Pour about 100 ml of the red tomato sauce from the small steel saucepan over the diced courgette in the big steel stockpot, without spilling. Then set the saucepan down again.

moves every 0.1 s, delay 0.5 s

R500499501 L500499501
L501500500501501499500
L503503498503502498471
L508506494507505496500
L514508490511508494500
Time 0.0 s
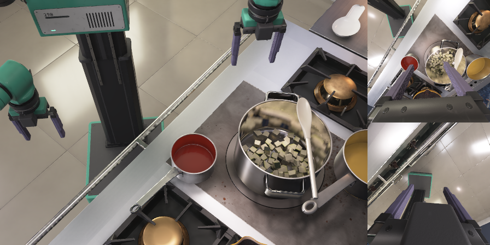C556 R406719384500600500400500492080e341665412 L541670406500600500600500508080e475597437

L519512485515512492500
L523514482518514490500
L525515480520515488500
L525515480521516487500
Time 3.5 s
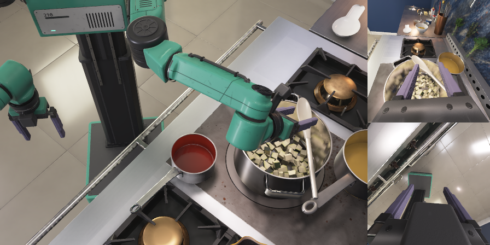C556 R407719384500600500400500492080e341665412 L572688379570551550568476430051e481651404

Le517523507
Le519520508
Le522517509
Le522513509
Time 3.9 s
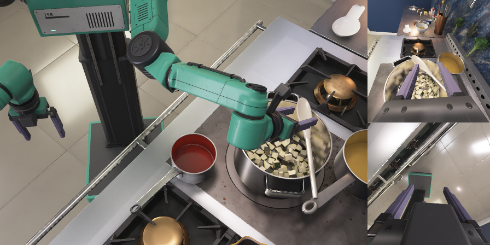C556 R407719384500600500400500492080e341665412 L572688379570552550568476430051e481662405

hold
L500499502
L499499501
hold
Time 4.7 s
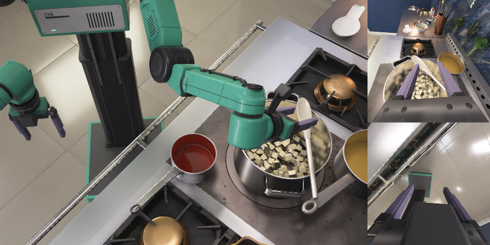C556 R407719384500600500400500492080e341665412 L572688379570551550568476430051e492677411

L486501502509509494500
L479503501513512491500
L473504500516515489500
L470505500519517488500e476538529
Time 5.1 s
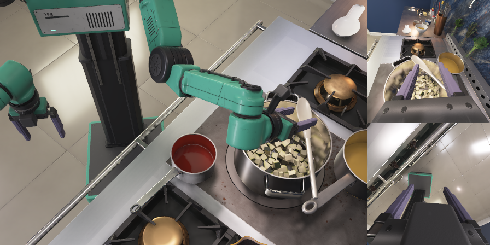C556 R407719384500600500400500492080e341665412 L571688378571550550567476429051e492677411

L468505500520517488500
L467506499520517488500
L466507498521517488500
L465508498521517488500e493524541
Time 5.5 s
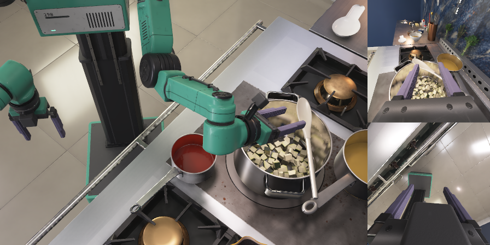C556 R407719384500600500400500492080e341665412 L565690378583535544552482417051e484687415

L463509498521517489500e500521543
L462510497521517490500e498516541
L460511497521516490500e495512538
L458512497521516490500
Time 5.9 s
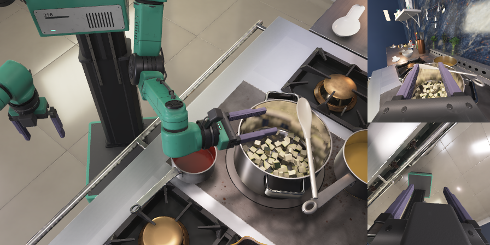C556 R406719384500600500400500492080e341665412 L551692378596509527527501404051e474702430

L457513496522515491500
L456514496522515491500
L456516496522515491500
L457518495522515492500
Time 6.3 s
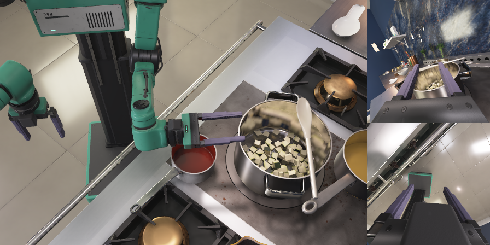C556 R406719384500600500400500492080e341665412 L534696376599489500503530405051e471711448

L457520494522515492500
L457521493522514492500
L458523492522514492500
L461525491521514492500e501498512
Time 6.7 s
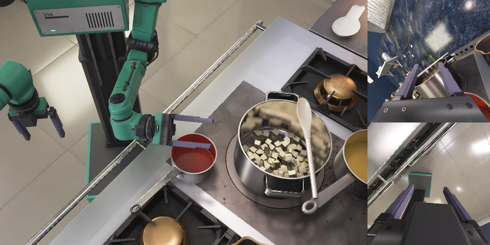C556 R406719384500600500400500492080e341665412 L515703374594481472488559420051e468714464

L466526490520514492500
L473524490517512493500e504500503
L479521491513509495500e508502498
L485515493510506497500e508502496
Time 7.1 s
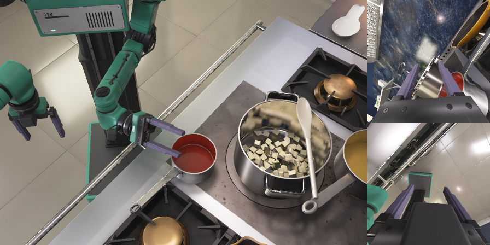C556 R406719384500600500400500492080e341665412 L496711371583484447483583447051e466713474

L492510496507504498500
L496505498504503499500
L499502500
hold
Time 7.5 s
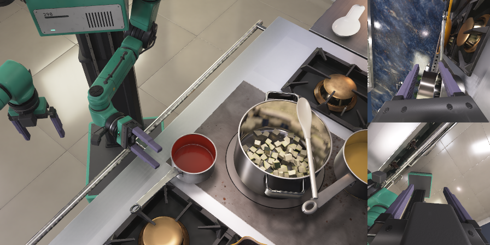C556 R406719384500600500400500492080e341665412 L482722367570492429486596475051e466712478

hold
hold
hold
hold
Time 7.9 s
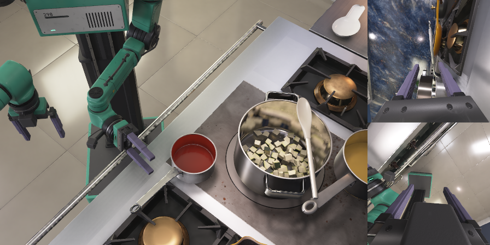C556 R406719384500600500400500492080e341665412 L478726365566496425488598485051e469713477

L501499501
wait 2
L502500500
L504502498
L506503494
L512504488
L517504482
L520503480
L521502480
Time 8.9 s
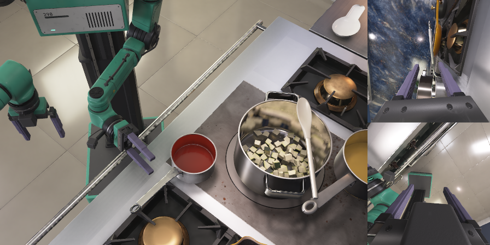C556 R406719384500600500400500492080e341665412 L479726365566497425487598485051e469713477

L518501483
L514500488
L510499492
L506499496
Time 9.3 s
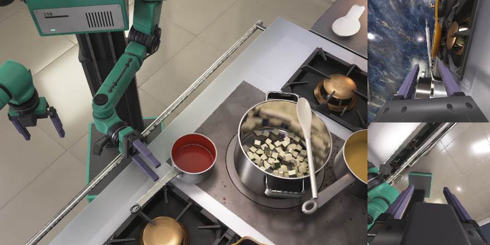C556 R406719384500600500400500492080e341665412 L483728360566496425488598484051e470714473

L503498499
hold
L501499501
L501500501500500500460
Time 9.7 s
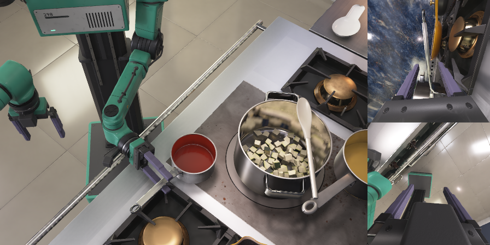C556 R406719384500600500400500492080e341665412 L491729352566496425488598484051e472714467

L500500501500500500460
L500499501500500500460
L500499501500500500476
hold
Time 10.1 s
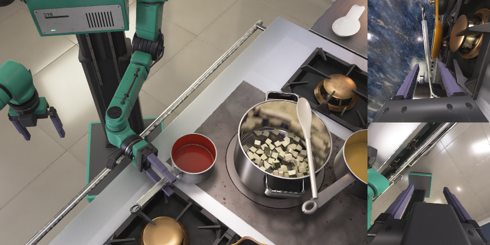C556 R406719384500600500400500492080e341665412 L492729350566497425487598485051e472714466

hold
hold
hold
hold
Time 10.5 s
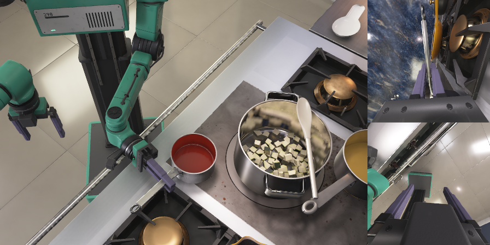C556 R406719384500600500400500492080e341665412 L492729350566497425487598485011e472714466

hold
L501498501
L501496501
L501493501500500499500
L500489501501500498500
L500484502502500497500
L500481502503500497500
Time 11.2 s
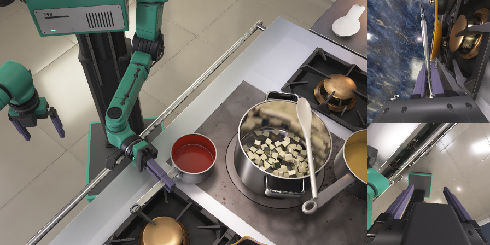C556 R406719384500600500400500492080e341665412 L492729350566497425487598485009e472714466

L499478501503500496500
L499482501
L500488501502500498500
hold
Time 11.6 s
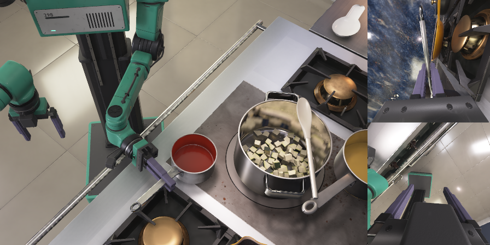C556 R407719384500600500400500492080e341665412 L493727350566496425487598484010e472714466

L500496502502500498500
hold
L500498502502500498500
hold
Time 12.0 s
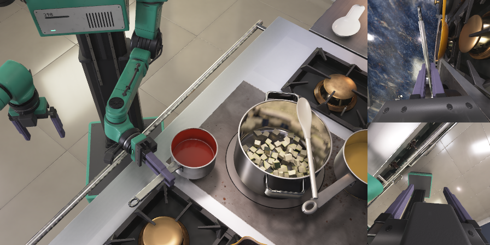C556 R406719384500600500400500492080e341665412 L492720350566496425489598485010e471714468

L500498501502500498500
L500496501
L500494501502500498500
L499490502e502501498
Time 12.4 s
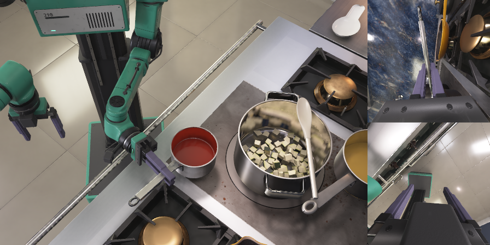C556 R407719384500600500400500492080e341665412 L493719350566496425489598486010e471714468

L499486502
L500480501502500498500
L500475501
L501469501
L502464501501499498500
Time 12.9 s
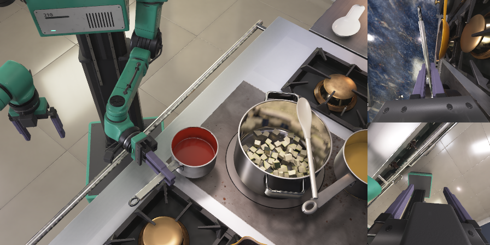C556 R407719384500600500400500492080e341665412 L493718350566496425489598486010e471714468

L504460501501498498500
L507458500501497498500e502500484
L510458499501495498500e507500478
L514458498501493498500e501498474
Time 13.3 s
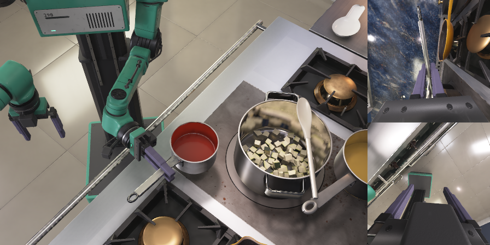C556 R407719384500600500400500492080e341665412 L493711350566497425490599487010e470714468

L519461498500492499500e502496472
L523464499498491501500e508496471
L526467501496491501500e508494472
L528471501494491501500e503493475
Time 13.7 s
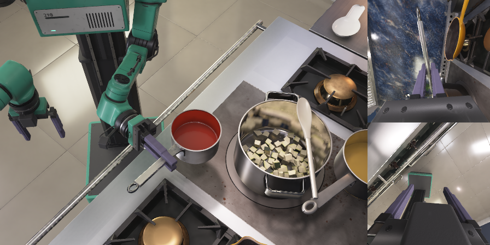C556 R406719384500600500400500492080e341665412 L494695350569497427490599486011e468714465

L531475502493490502500e502493477
L532479504493490503500e503493478
L533482505493491502500e505493482
L534485506493492502500e507494484
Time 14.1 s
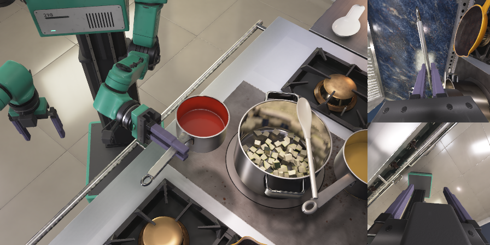C556 R407719384500600500400500492080e341665412 L502679348577496437491598483011e470713453

L535487507492492502500e508494486
L536489508492493502500e510494487
L536491508491494502500e511495489
L537493509491495502500e512496491
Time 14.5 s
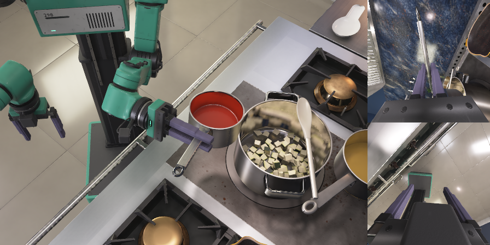C556 R407719384500600500400500492080e341665412 L516669348586493449489595469011e471710444

L537495510491495502500e509496492
R499499502 L537497511491496502500e508496494
L537498511490497502500e510497495
L536498511489498501500e513498496
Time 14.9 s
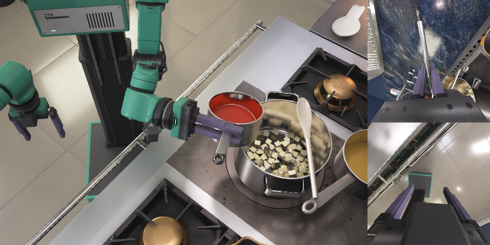C556 R407719384500600500400500492080e341665412 L531664350591490460490588455010e475708439

L533499511489499502500e513499498
L530499511490500502500e512498499
L521497512490500502500e509499499
L510494513491500502500e504500500
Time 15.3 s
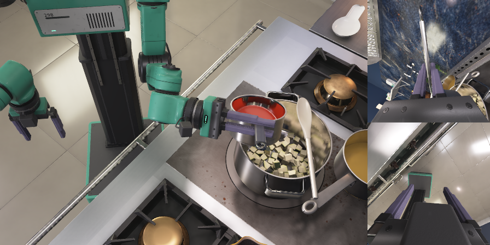C556 R407719384500600500400500492080e341665412 L548663353594488469490580440010e479707436

L501492512493500501500
L498492509496500500500
L498495505498500500500
hold
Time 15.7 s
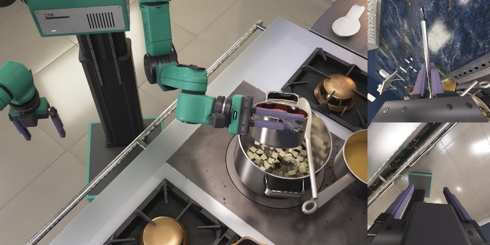C556 R407719384500600500400500492080e340665412 L563663357595486473489567426009e484706436

L499498502500500500500
hold
L498497502
hold
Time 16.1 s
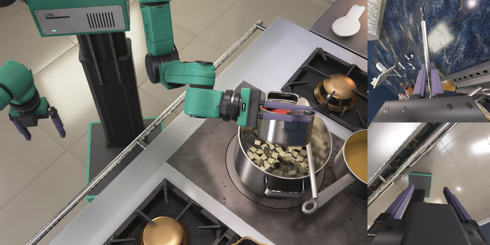C556 R407719384500600500400500492080e340665412 L566662361596485475487557419009e484707437

L498496502500500500500
L497496502
L496496502
L496496502501500500500
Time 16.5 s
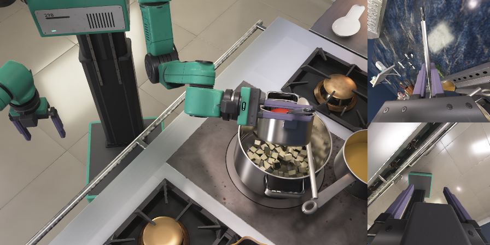C556 R407719384500600500400500492080e341665412 L566662361596485475487556418009e484707437

hold
hold
hold
L499496505499500500500
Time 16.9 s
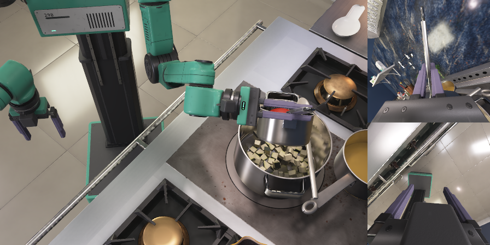C556 R407719384500600500400500492080e341665412 L566661361596485475487555418009e484707437

L499495507497500500500
L500494510495500501500
L500493513493500501500
L500493513493499501500
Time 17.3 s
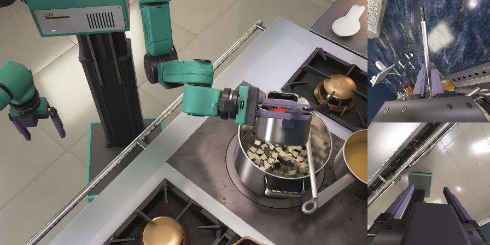C556 R407719384500600500400500492080e341665412 L565661361596486475487555418009e484707437

L500494512493499500500
L500495511494500500500
L500496509495500501500
L500496509496500501500
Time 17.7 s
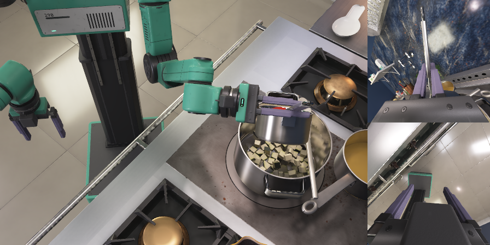C556 R407719384500600500400500492080e341665412 L565660363596485476486551415009e483707438

L500496509496500500500
L500496509496500500500
L500496509495499501500
L499496509495499501500
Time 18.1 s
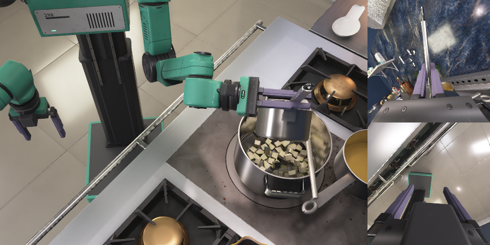C556 R407719384500600500400500492080e341665412 L566659368596484477486541410009e482708439

L499496509495500500500
L499496509496500500500
L500497509496500501500
L500497510495500501500
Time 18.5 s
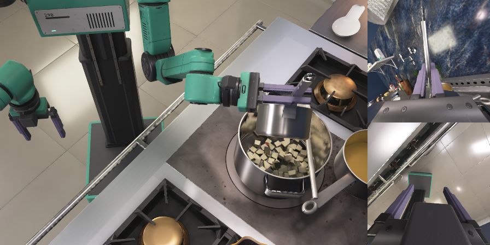C556 R407719384500600500400500492080e341665412 L567658371596484478485535407009e482709441

L500497510495500500500
L500498509495500500500
L500498509495500501500
L499498509495500501500
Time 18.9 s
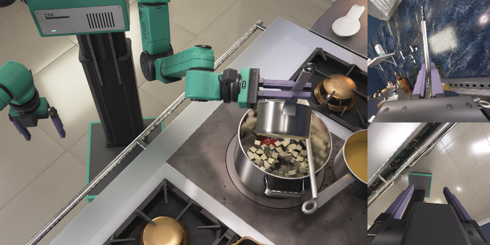C556 R407719384500600500400500492080e341665412 L567658374597483480485528405009e481709442

L499498509495500501500
L500498510495499500500e502501504
L500498510495499500500
L500498509495500501500
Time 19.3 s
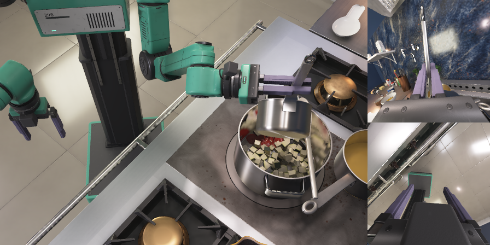C556 R407719384500600500400500492080e341665412 L568658377597483481485521403009e480710443

L500499509495500501500
L500498508496500500500
L499498506497500500500
hold
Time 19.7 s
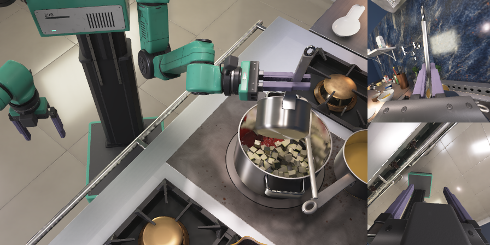C556 R407719384500600500400500492080e341665412 L568658380597483482485514402009e479711445

hold
hold
L499497501
L498496497502500499500
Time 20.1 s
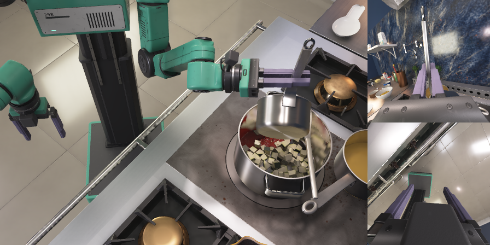C556 R407719384500600500400500492080e341665412 L569659383597483483484508402009e479711447

L497495491506500499500
L496495483511500499500
L495495478514500498500
L495497476515501497500
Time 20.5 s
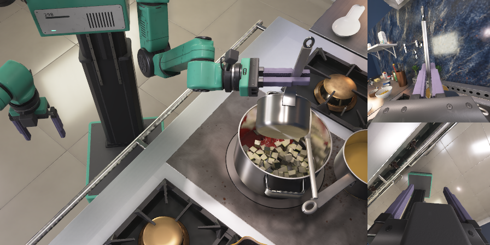C556 R407719384500600500400500492080e341665412 L568659384597483484484507401009e479711447

L495499476515501497500
L495500477515501497500
L495502479516501498500
L495504481515501498500
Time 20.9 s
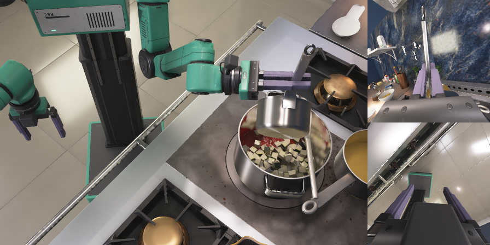C556 R407719384500600500400500492080e341665412 L568658379597483482485517403009e480710444

L495504484513500498500
L496503490510500498500
L497500495506501499500
L499498499503501500500
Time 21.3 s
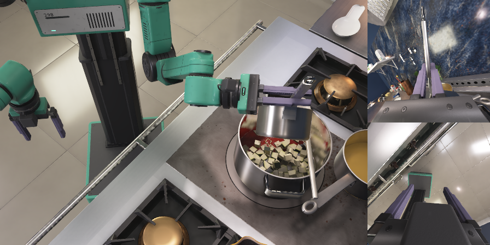C556 R407719384500600500400500492080e341665412 L566659368596483478486539409009e483708440

L499498501502500500500
hold
hold
hold
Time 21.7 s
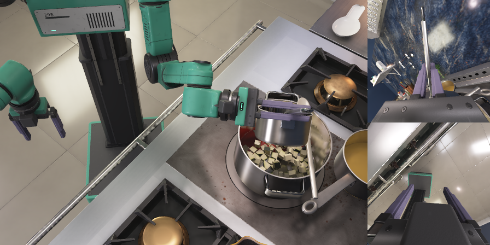C556 R407719384500600500400500492080e340665412 L565662361596485475488557419009e484707437

L499497502
hold
hold
hold
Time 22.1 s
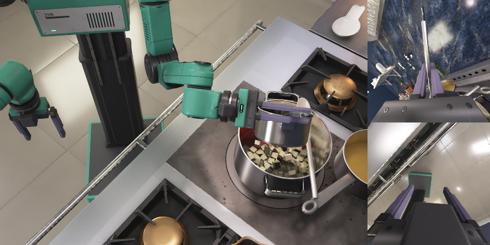C556 R407719384500600500400500492080e340665412 L565662360596486474487559420009e484707437

hold
hold
hold
hold
